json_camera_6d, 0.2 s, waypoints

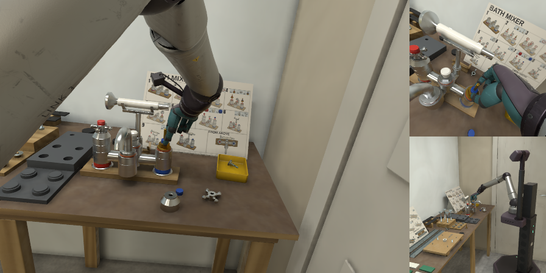R -111 6 717, -43 84 33, -11 -41 90, 7, tips 15 29 124, 16 59 125, 6 44 72, -10 41 63, -21 39 57. Base. Camera 407, 12 -92 -36
{"arm": {"position": [-0.111, 0.006, 0.717], "rotation": [-0.897, -0.351, -0.267, -0.108, -0.412, 0.905], "gripper": 0.007, "thumb": [0.015, 0.029, 0.124], "index": [0.016, 0.059, 0.125], "middle": [0.006, 0.044, 0.072], "ring": [-0.010, 0.041, 0.063], "little": [-0.021, 0.039, 0.057]}, "base": [0.000, 0.000, 0.000]}

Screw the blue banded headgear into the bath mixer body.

{"arm": {"position": [-0.111, 0.007, 0.716], "rotation": [-0.890, -0.456, -0.001, 0.190, -0.372, 0.909], "gripper": 0.000, "thumb": [0.016, 0.041, 0.121], "index": [0.018, 0.047, 0.121], "middle": [0.006, 0.044, 0.069], "ring": [-0.010, 0.041, 0.061], "little": [-0.020, 0.039, 0.055]}, "base": [0.000, -0.001, 0.000]}
